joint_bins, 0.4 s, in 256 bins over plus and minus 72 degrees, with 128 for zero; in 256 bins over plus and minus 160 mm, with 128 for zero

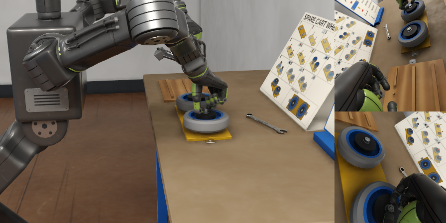R joints 121 38 -124 122 75 -37 48, 428 -64 47, 0 -1 -100, 71 70 0, 8, tips 17 31 106, 18 64 107, 6 43 74, -10 40 66, -22 39 60. L joints 129 80 -119 97 124 -72 -46, 425 370 119, -1 -1 -100, -50 86 0, 11, tips 17 -28 106, 17 -66 108, 6 -44 74, -9 -40 66, -21 -39 59. Torso joints 331. Base. Camera 206 -1454 508, 8 95 -31, 100 -9 -2

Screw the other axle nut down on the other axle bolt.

105 136 153 111 177 119 32 20 128 128 128 128 128 128 128 128 128 128 128 128 128 128 128 128 128 128 128 128 128 128 31 128 128 128 128 128 128 128 128 128 128 128 128 128 128 128 128 128 128 128
